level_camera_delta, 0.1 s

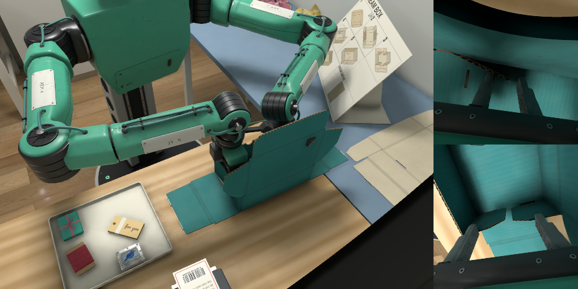R 34 702 543, 0 100 1, 39 1 -92, 87. L 197 754 570, 18 93 -33, -88 0 -47, 35. Base. Camera 1585, 1 74 67, 100 -1 0

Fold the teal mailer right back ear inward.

R499508501499500500501 L501500506500500500500 B500500500
